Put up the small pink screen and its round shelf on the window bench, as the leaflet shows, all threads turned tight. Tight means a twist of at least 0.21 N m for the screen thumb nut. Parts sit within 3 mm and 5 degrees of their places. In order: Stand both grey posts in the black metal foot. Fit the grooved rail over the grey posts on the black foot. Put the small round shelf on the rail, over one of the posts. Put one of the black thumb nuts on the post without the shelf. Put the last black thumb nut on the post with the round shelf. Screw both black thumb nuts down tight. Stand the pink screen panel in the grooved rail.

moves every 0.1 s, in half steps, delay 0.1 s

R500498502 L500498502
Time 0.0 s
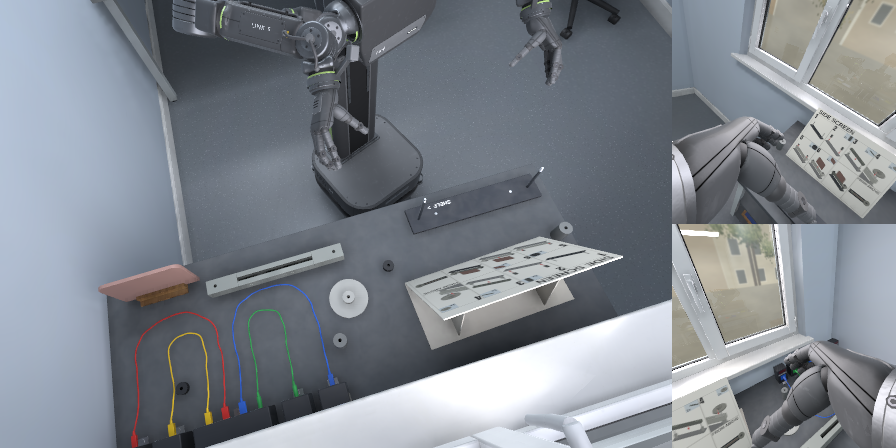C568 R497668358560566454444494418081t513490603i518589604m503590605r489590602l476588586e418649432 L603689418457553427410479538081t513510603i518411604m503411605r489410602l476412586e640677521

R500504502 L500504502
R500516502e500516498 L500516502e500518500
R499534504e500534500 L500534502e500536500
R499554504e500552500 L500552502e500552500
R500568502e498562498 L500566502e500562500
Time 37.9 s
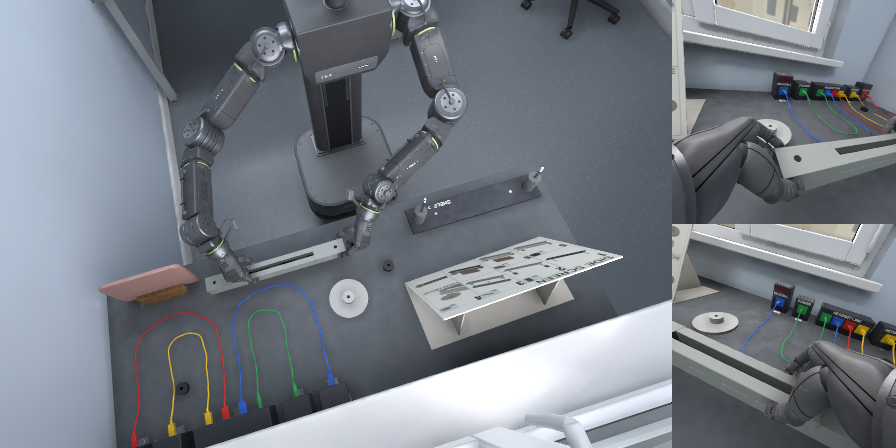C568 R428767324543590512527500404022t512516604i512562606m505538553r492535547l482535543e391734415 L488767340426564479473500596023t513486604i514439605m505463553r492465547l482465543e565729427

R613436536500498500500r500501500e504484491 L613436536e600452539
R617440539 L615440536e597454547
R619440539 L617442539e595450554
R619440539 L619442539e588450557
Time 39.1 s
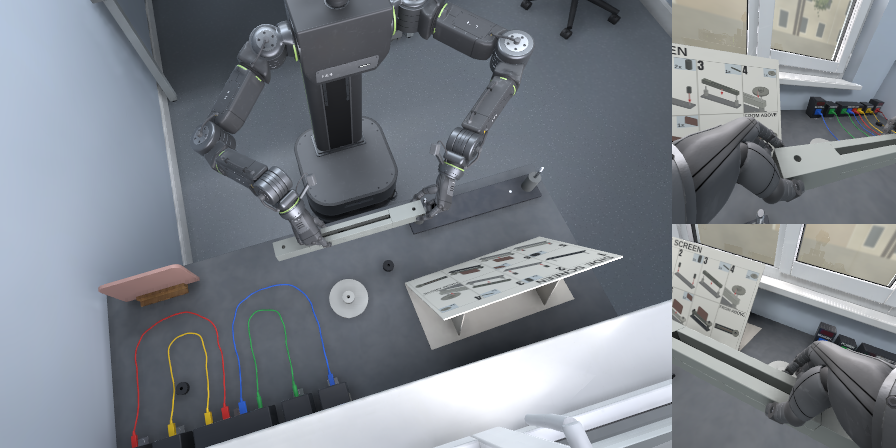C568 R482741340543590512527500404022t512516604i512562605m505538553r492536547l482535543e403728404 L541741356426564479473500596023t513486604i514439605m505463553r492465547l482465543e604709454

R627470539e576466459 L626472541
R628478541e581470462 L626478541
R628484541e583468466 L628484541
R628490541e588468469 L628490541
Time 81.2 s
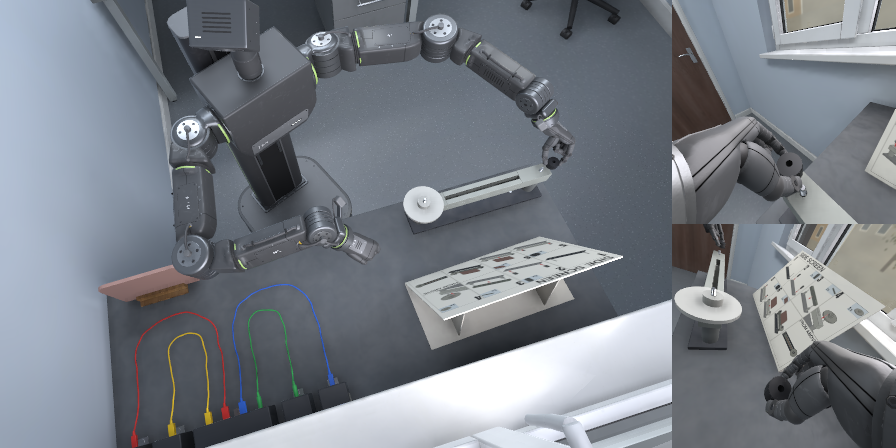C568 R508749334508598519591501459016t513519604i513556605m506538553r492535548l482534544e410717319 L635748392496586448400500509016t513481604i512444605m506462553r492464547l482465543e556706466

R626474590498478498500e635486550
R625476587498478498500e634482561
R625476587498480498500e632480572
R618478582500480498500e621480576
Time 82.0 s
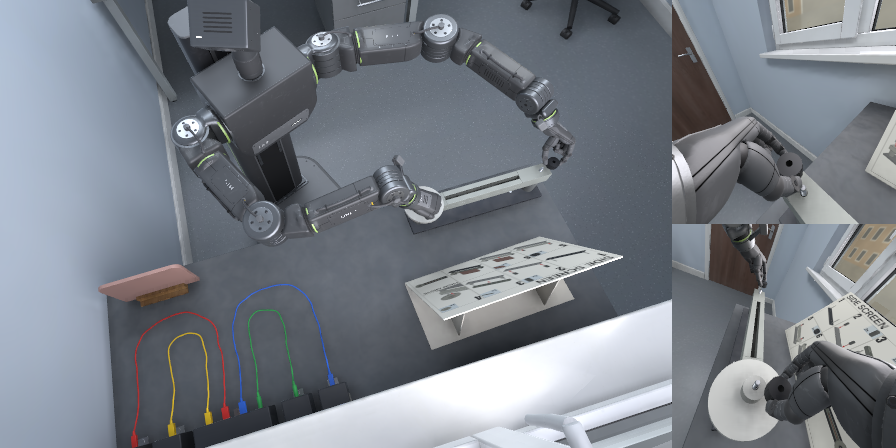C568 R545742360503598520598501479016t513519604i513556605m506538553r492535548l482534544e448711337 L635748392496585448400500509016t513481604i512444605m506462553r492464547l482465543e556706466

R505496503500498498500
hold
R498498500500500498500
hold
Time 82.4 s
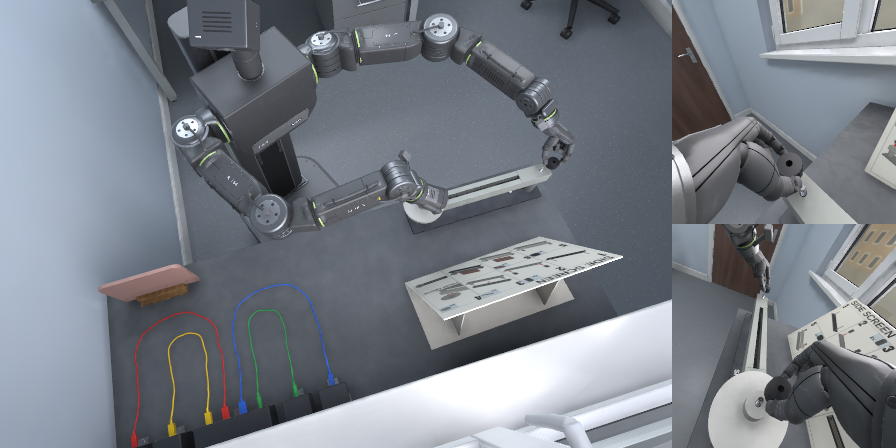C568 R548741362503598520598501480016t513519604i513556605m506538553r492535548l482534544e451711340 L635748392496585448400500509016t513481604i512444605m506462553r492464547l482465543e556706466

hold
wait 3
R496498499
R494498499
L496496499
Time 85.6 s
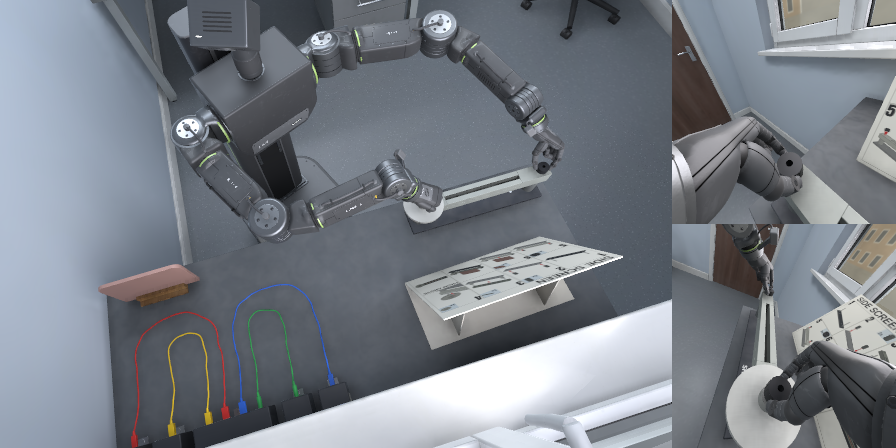C568 R546746365503598520598501480016t513519604i513556605m506538553r491535547l482535543e449713338 L630752391496585448400500509016t513481604i512444605m506462553r492464547l482465543e555706469

hold
L496498499500500500500
Rt500507499i501493499 Lt501491498i502509498
Rt499500500i500499500 Lt499500500i500501500
Rt500499500i500501500 Lt500501500i500499500
Rt500498500i500501500 Lt500501500i500499500
Rt500498500i500502500 Lt500502500i500498500
Rt500497500i500502500 Lt500503500i500498500
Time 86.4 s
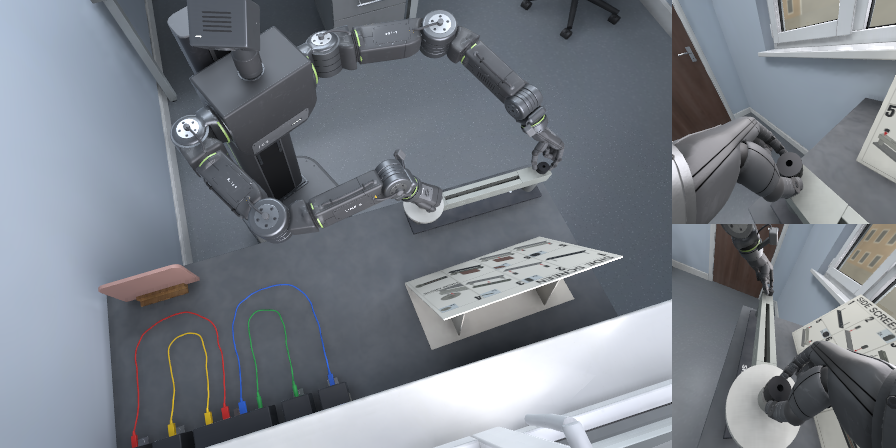C568 R546746365503598520598501480019t513517604i513559606m506538553r491535547l482535543e449713338 L630752391496585448400501509019t513483604i512442606m506462553r492464547l482465543e555706470

R498498502t500492500i500510499m500499504r500500502l500499503 Lt500508500i500490500m500501503r500500502l500502502
Rt500492500i500511499m500500505r500499503 Lt500509500i500488500m500500505r500501503l500501502
Ri500509500m500500505r500499506l501498505 Lt500506500m500500505r500502504l500502504
Rm500500505 Lt500502500m500500505r500501505l500500503
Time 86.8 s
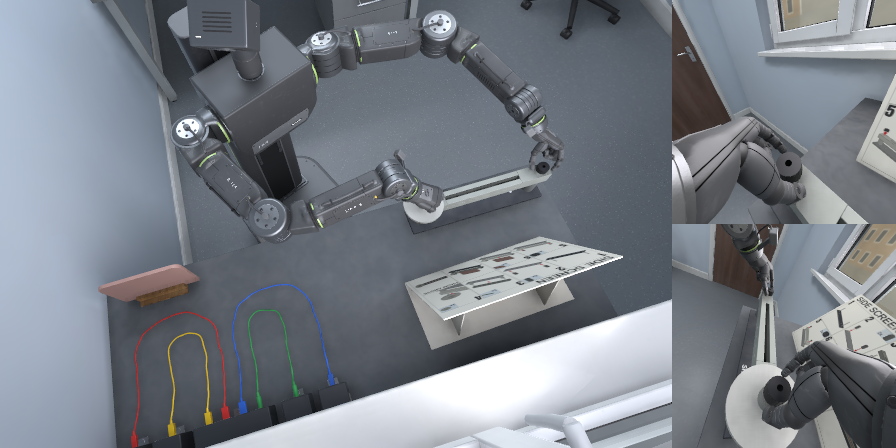C568 R546746365503598520598501480031t513509604i513568605m506537557r491535550l481534545e449713338 L630752390496585448400501509032t513491604i512432606m506463557r492465549l482466545e555706469

Rm500499504r500500504l500500502 Lm500501504r500500503l500500502
Rm500499504r500499502l500500501 Lm500501503r500499503l500500501
Rr500500502l500500501 Lr500500502l500500501
L496496501m500500501l501501503
R496498501496494501500l501500501 L496496501506498501500r500501501
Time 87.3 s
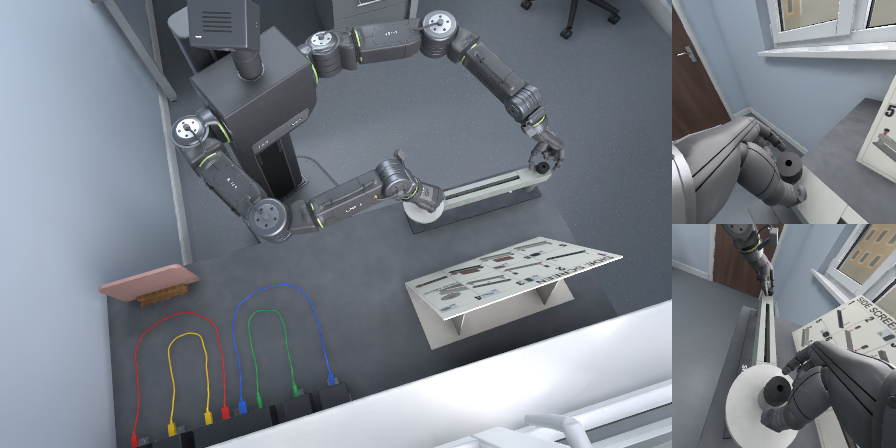C568 R546746365503598520598501480034t513507604i513571606m506536562r491534554l482533549e449713338 L630752390496585448400501509033t513492604i512429606m506464562r492465554l481466548e555706469

R494498501492486500500 L494494499516490501500l500500501
R493496503486476499500 L493494496528484502500
R491496502482470498500 L491494494538478502500
R491496502480464498500 L491492494542474503500l501500500
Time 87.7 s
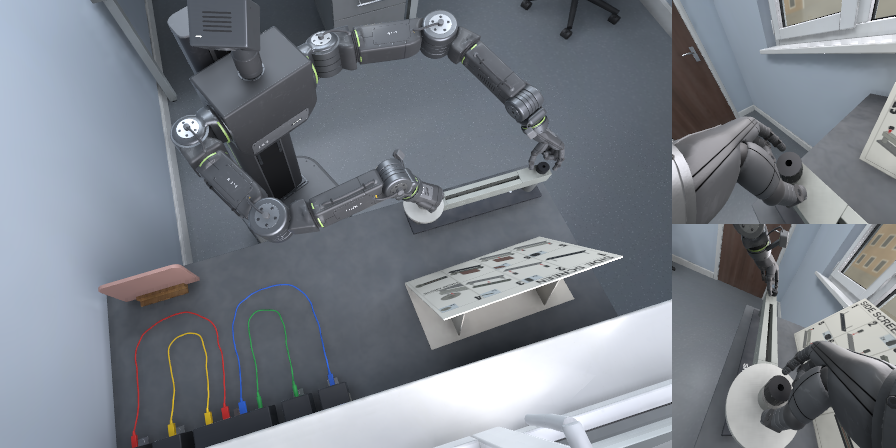C568 R545745365502599517599501486034t513507604i513571606m506536562r491534555l482533550e450713338 L630752390497588453400499505033t513492604i512429606m506463562r492466555l482467550e555705467

R491496504478462499500 L491492494544472503500
R491496504480464500500 L491490494544472503500
R491496504482468500500 L489492494546472503500
R491496502486476499500 L489494494544472503500
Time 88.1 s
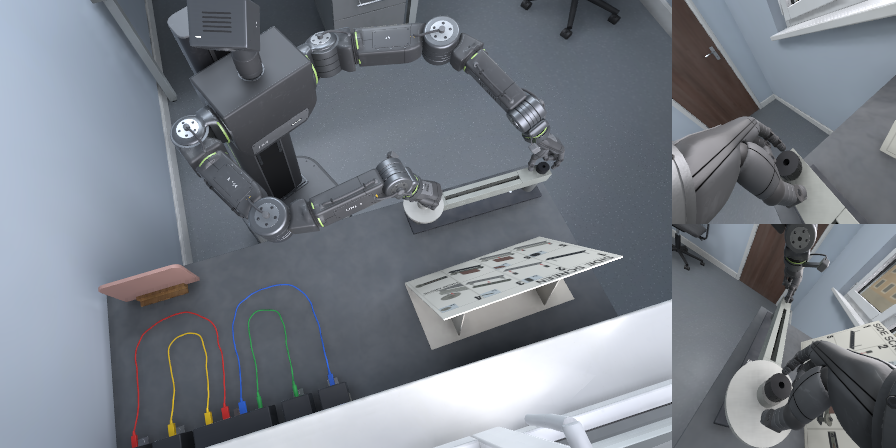C568 R544745365500600506600500505034t513507604i513571606m506536562r491534555l482533550e450712339 L629751390500597474400498491033t513492604i512429606m506463562r492466555l482467550e555701457

L491494492540474502500
L493496494532480503500
L493496496
hold
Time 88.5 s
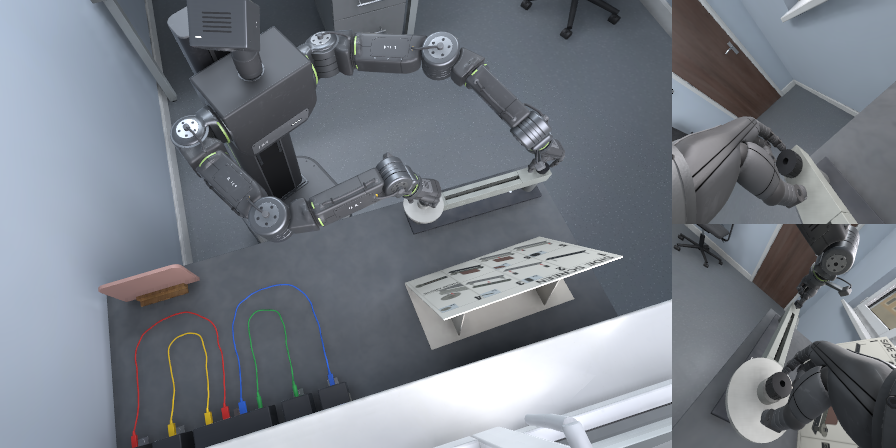C568 R544745365500600500599500515034t513507604i513571606m506536562r491534555l482533550e450712339 L628751390500600496403499477033t513492604i512429606m506463562r492466555l482467550e553700443

hold
hold
hold
hold
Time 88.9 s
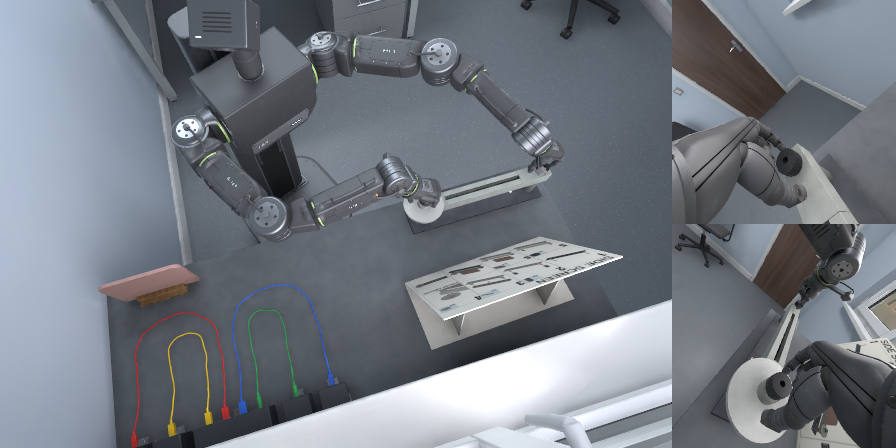C568 R544745365500600500599500515034t513507604i513571606m506536562r491534555l482533550e450712339 L628751390500600500403500475033t513492604i512429606m506463562r492466555l482467550e553701440

hold
R485498493 L485498493
R477498485 L477498485e495490493
R470500477 L472498476
R471500474 L473496472
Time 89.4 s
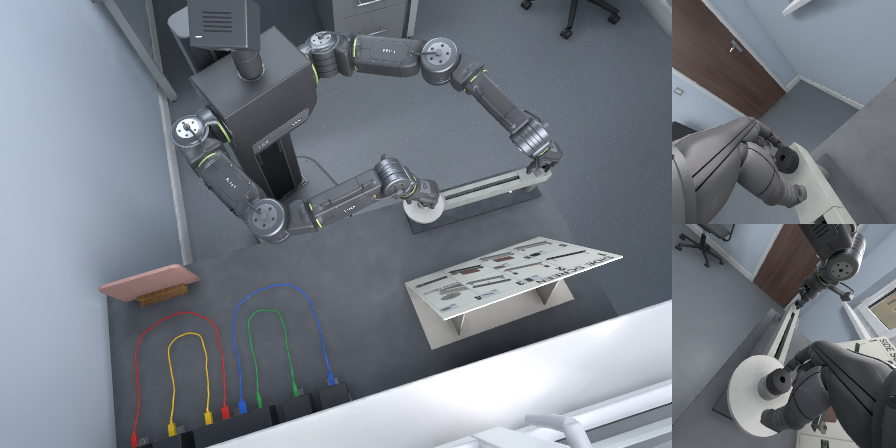C568 R542745364500600500599500515034t513507604i513573606m506536562r491534555l482533550e449712338 L626751388500600500403500475034t513492604i512427606m506463562r492466555l482467550e553700440

R470500475i500496500 L473498474i501504500
R469498483i500493500 L467496481i501507500
R465498499i500490500 L464496495i501510500
R464498515i501489500 L463496511i500512500
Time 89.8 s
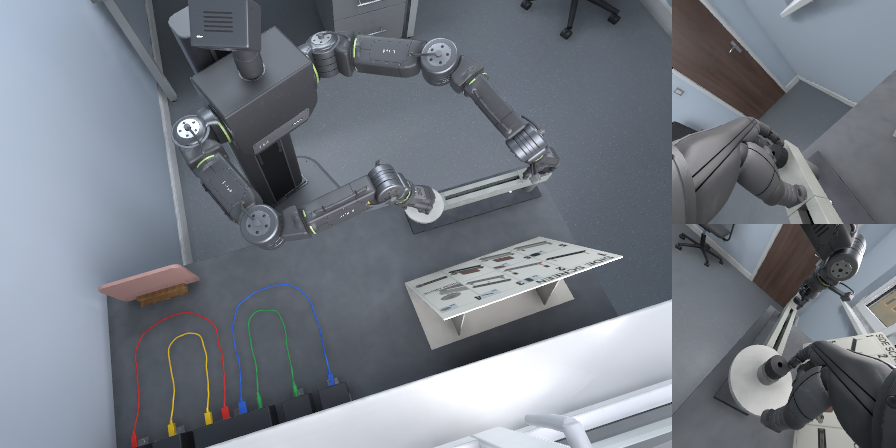C568 R539745360500600500599500515037t513507604i512577605m506536562r491534555l482533550e445712334 L623751384500600500403500475037t513492604i514422605m506463562r492466555l482467550e552699438

R471498531i502488500 L468496528i499512500
R479498541i503489500 L475496540500498500500i497511500
R494498550 L490498547
R507500544i502500501 L503500544
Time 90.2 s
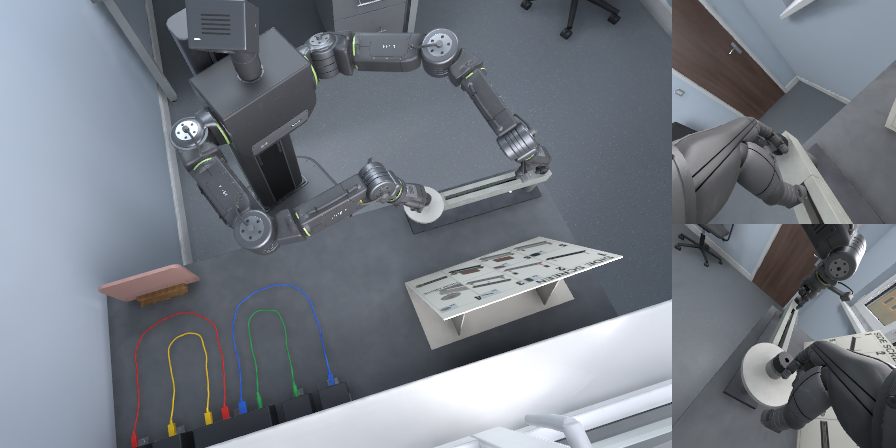C568 R534745363501600500599499514029t513507604i512562604m506536562r491534555l482533550e442713332 L618751387501600500403501475029t513492604i514437605m506463562r492466555l482467550e553697444

R520502531i502505501 L516504532i498497500
R526502514i501507501 L525502517i498494500
R525500497i500507501 L528500504i499491500
R526500485i499510501 L529500490i499489500
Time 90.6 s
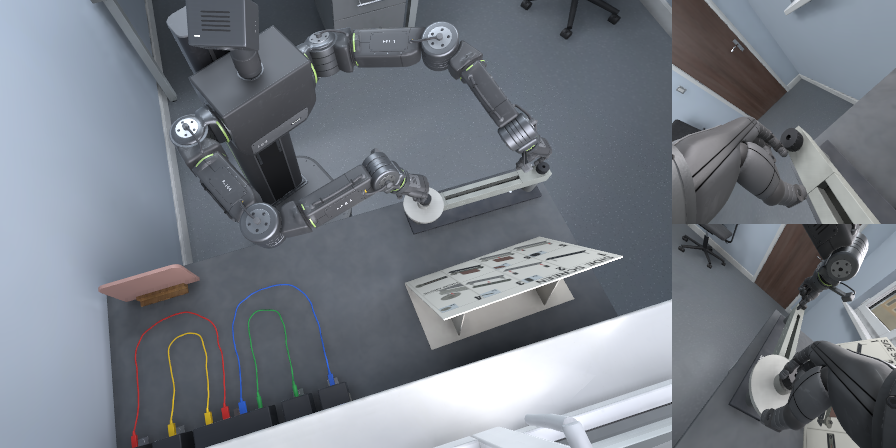C568 R537745368500600500599500516029t513508604i515562605m506536562r491534555l482533550e446713335 L621751392500600500403500474028t513492604i512439605m506463562r492466555l482467550e554697449

R522500474i499510500 L523500476i500489500
R514502462500500500500i497510499 L516500462i501491500
R501502455e495498495 L503500458
R488500459i496501500e488496489 L490498459
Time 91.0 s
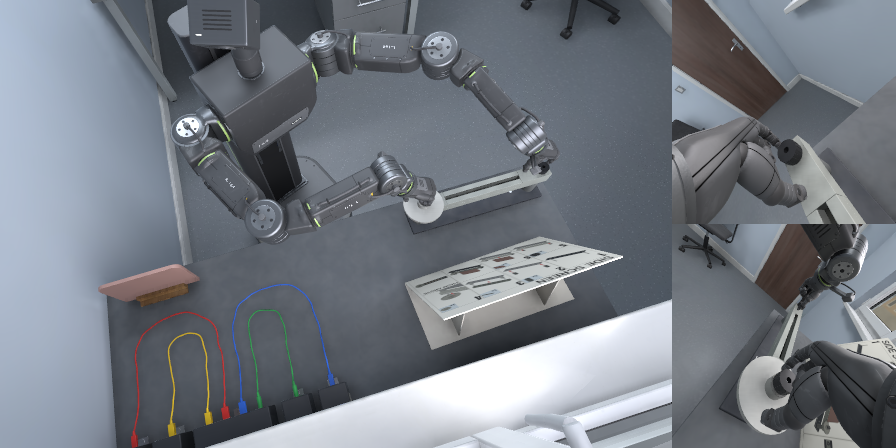C568 R541745365500600500599500516036t513508604i515576605m506536562r491534555l482533550e448713337 L625751390500600500404500474036t513492604i510424604m506463562r492466555l482467550e553699443

R476498470i497497500 L477496471i502504501
R470496486i498494500 L471496482i502507501
R467498501i500493500 L467496499i502509501
R468498516i501492501 L467496512i501511501
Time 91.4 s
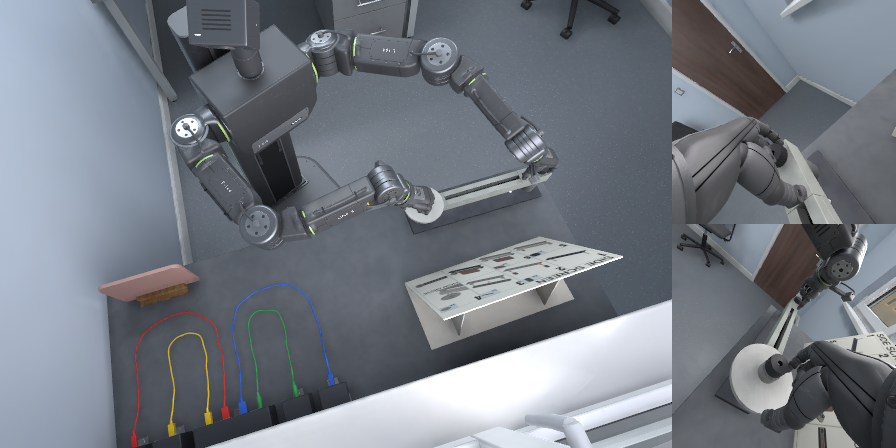C568 R539745360500600500599500516037t513507604i511577605m506536562r491534555l482533550e445712334 L623751385500600500403500474038t513492604i513420604m506463562r492466555l482467550e552698438

R474496527i502491501 L470496524i499513501
R479496541i503489501 L476498538i498513501
R489496551i503489501 L486498546i496512500
R503498556 L500500549
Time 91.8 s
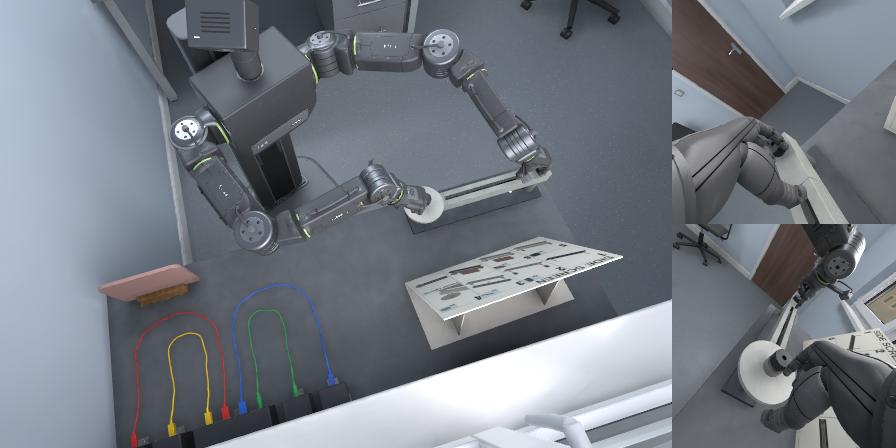C568 R534745362500600500599500514031t513507604i511566605m506536562r491534555l482533550e442712332 L619751386501600500403501476031t513492604i517434606m506463562r492466555l482467550e553697444

R519500539i502502500 L517500538i497499500
R527504516i502505500 L527502520i497496500
R527502495i500505500 L527502499i497494500
R524500483i499506500 L525500487i498491500
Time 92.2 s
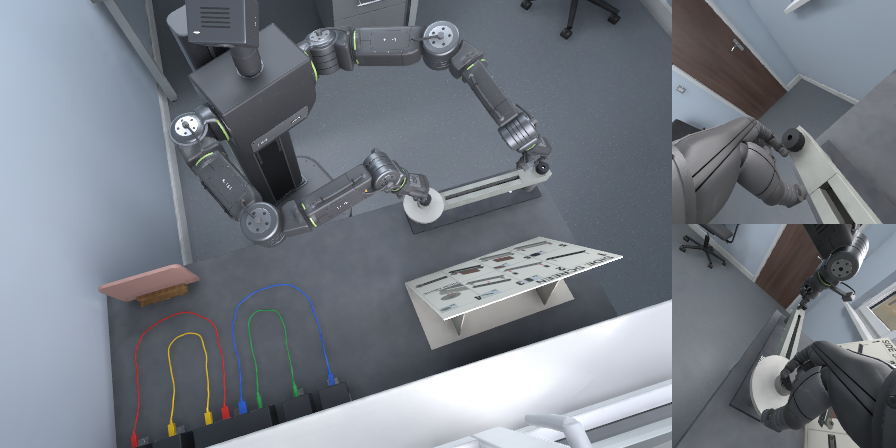C568 R537745369500600500599500516031t513508604i514565605m506536562r491534555l482533550e446712335 L621751393500600500403500474028t513492604i512439605m506463562r492466555l482467550e554697449

R520498473i498507500 L521500476i499490500
R514500462i498507500 L515500466i500492499
R503500456i497504500 L505500458i501495499
R489500457 L491498457
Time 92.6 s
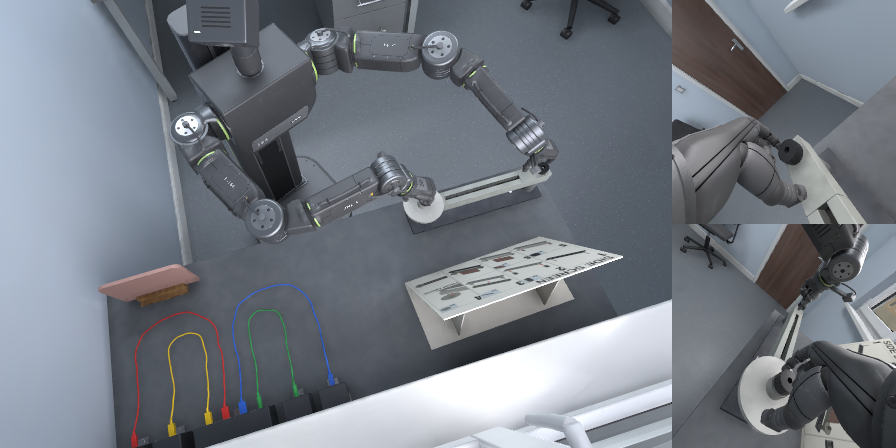C568 R541745366499600500599501517035t513508604i515575605m506536562r491534555l482533550e448713337 L625752390500600500404500474035t513492604i510425605m506463562r492466555l482467550e553699443

R476498468i497496500 L478496467i502503501
R468496485i498493500 L469494481i503506501
R465496501i499492500e479496481 L466496497i502509501
R467496513i500491500 L465496511i501512501e503486527
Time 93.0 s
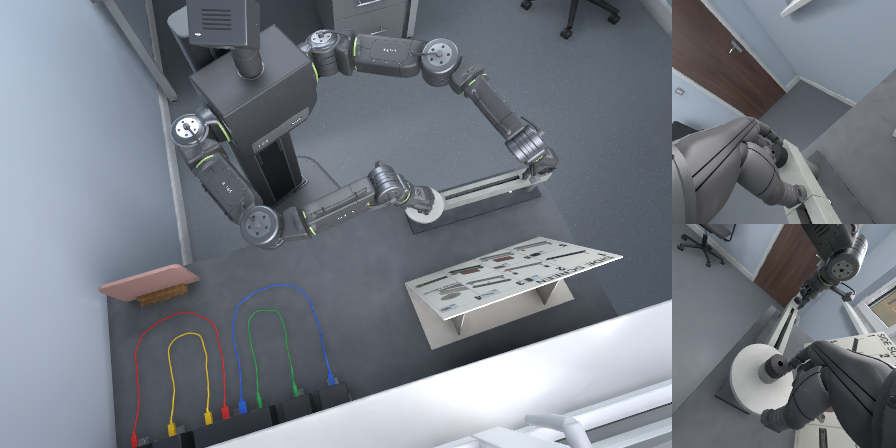C568 R538746360500600500599500516037t513507604i510577605m506536562r491534555l482533550e445713334 L623752384500600500403500474038t513492604i513420604m506463562r492466555l482467550e552699438

R472496527i502490500 L468496526i499513501
R479494541i502489500 L476496538i498514501
R489496551 L486496548i496512500
R504498552i502498501 L500498549
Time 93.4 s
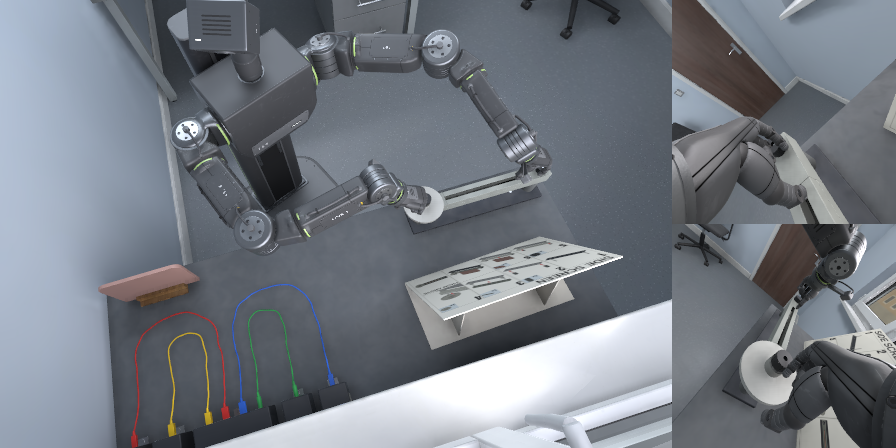C568 R534745362500600500599500514030t513507604i511564604m506536562r491534555l482533550e442712332 L619751386501600500403501476030t513492604i516435606m506463562r492466555l482467550e553697444

R519500535i502504501 L515502536i497498500
R527504516i501505501 L525504517i498496500
R527502497i501506501 L527502499i499493500
R524500484i499508500 L525498487i500492500
